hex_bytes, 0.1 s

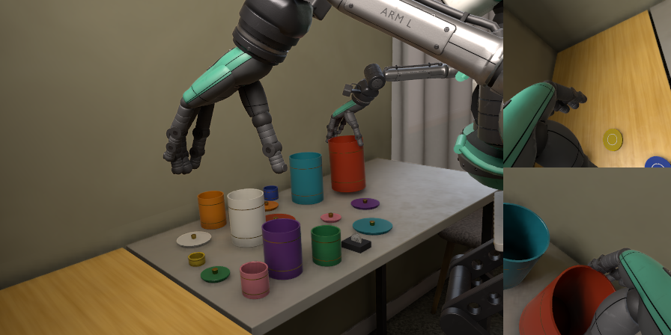R 262 311 1406, 0 100 0, -66 0 75, 96, tips 14 -14 122, 21 107 124, 4 105 126, -12 101 122, -28 100 105. L -34 131 528, 1 100 0, 90 -1 -45, 96, tips 15 12 123, 21 -106 124, 4 -106 125, -13 -107 122, -28 -104 102. Base. Camera 477, -2 26 97, 100 8 0

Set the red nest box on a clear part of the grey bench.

7F881C8338007F782D12D800800800800800800800800800800800800800800800800800800800800800000800800800800800800800800800800800800800800800800800800
